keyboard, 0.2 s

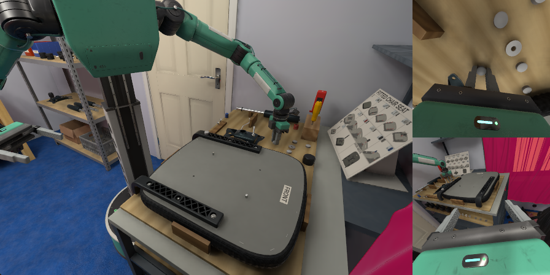R -486 294 455, 96 26 -7, -8 1 -100, 110. L 345 495 799, 0 100 0, 17 0 -99, 21. Base. Camera 523, -1 51 86, 100 1 0

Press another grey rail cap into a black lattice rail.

L> a1 r4 x21
